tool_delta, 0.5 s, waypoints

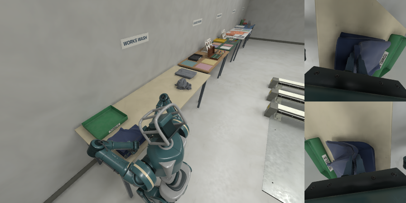R -107 1045 785, -44 82 35, 65 57 -51, 8. L -238 1043 622, -45 82 35, -64 -57 52, 9. Base. Camera 1110, -1 62 78, 100 2 0

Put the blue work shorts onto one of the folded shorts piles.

R500506500499500500498 L500495499501500499497
